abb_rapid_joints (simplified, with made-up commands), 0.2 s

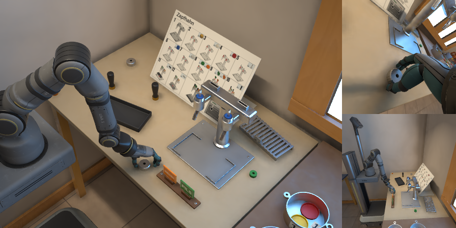R joints 40 43 4 132 4 -32 -5, 368 -207 13, 0 0 -100, 80 -60 0, 53, tips 13 7 105, 20 72 106, 6 72 105. Torso joints 578. Base. Camera -179 -879 1198, 48 48 -73, 72 -70 1
MoveAbsJ [40.4,43.1,4.4,131.8,4.1,-31.8,-5.3], v10, fine, tool0;
g_MoveTo 53.0;
Set_thumb [13.0,6.5,104.9];
Set_index [20.1,72.2,105.9];
Set_middle [5.6,72.0,105.3];
Set_torso [578.3];
Set_base [0.0,0.0,0.0];

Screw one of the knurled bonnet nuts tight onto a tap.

g_MoveTo 45.9;
Set_thumb [13.0,10.4,104.9];
Set_index [20.1,70.2,105.9];
Set_middle [5.6,67.3,105.3];
Set_base [0.1,0.0,0.0];
